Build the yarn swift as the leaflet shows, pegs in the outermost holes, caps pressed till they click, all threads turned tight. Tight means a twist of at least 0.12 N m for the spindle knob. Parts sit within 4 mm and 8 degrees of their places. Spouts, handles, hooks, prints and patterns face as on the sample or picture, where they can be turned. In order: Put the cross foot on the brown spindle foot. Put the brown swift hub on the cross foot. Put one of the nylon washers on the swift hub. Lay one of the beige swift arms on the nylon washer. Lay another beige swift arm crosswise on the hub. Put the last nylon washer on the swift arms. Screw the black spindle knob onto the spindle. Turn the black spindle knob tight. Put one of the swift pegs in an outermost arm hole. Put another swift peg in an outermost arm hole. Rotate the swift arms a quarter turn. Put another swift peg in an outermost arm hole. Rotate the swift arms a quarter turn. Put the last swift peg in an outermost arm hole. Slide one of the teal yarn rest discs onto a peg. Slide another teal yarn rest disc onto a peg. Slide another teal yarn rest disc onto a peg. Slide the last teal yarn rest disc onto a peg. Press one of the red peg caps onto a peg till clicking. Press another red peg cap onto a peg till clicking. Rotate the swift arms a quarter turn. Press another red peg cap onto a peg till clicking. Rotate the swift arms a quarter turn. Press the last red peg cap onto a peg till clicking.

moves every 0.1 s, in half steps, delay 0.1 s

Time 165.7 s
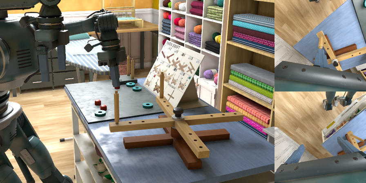C519 R443572490500600500516500599110e372523464 L482598549514599492548500588000e464554627

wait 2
L500510500
L500518500
L496522499501500498500
L493522498502500493500
L491522498502500493500
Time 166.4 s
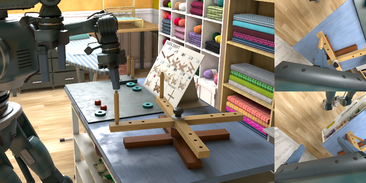C519 R443572490500600500516500599110e372523464 L482601549514599492548500588000e464555627

L494522500500500494500
L496524499500500494500
L496528501501500496500
L496534501501500498500
L500536500501500498500
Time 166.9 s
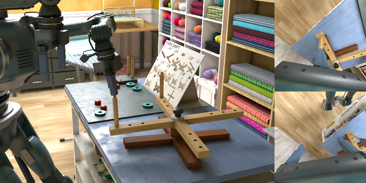C519 R442572490500600500516500599110e372523464 L480607549520598493548496588000e464557627

L500540500501500498500
L500546502504500499500
L503544503
hold
L505540505503500503500
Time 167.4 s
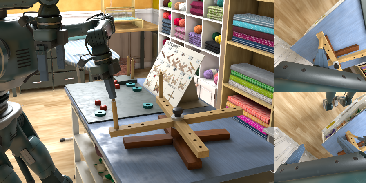C519 R442572490500600500516500599110e372523464 L479609548524597493548494588000e464558626

hold
L505538505
L507526504503500505500
L507512504502500508500
L509498504500500510500
L509488504500500510500
